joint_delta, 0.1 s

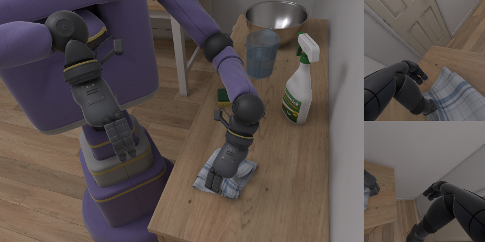R joints 101 14 -93 101 -120 86 -91, 504 0 1093, 0 0 -100, 100 0 0, 83, tips 17 -11 104, 26 92 107, 7 92 107. L joints 40 26 -33 75 61 -69 -43, 547 206 849, -2 3 -100, -49 87 4, 49, tips 16 -8 105, 26 -73 106, 7 -73 106. Torso joints 388. Camera 913 -23 1492, -67 25 -70, 44 89 -9

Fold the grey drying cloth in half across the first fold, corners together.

L489493508517437533605499t500500500i500500500m500500500
